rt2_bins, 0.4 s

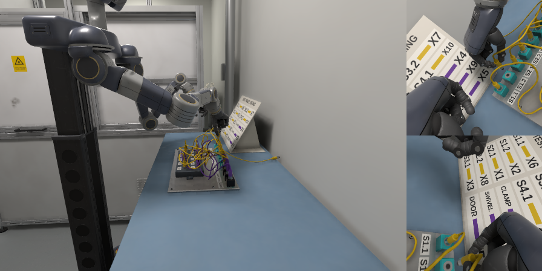R 514 161 112, 6 -2 -100, 49 87 1, 0, tips 15 37 124, 16 59 125, 6 45 63, -10 43 56, -22 42 51. L 422 291 174, 1 0 -100, -90 43 -1, 9, tips 18 -30 107, 18 -65 108, 6 -43 74, -10 -41 66, -22 -39 60. Base. Camera 384 -953 405, 5 96 -26, 100 -5 -1

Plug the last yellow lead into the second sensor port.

0 127 129 108 128 128 127 254 128 128 128 128 128 128 128 128 128 128 128 128 128 128 128 128 128 128 128 128 128 230 128 128 128 128 128 128 128 128 128 128 128 128 128 128 128 128 128 128
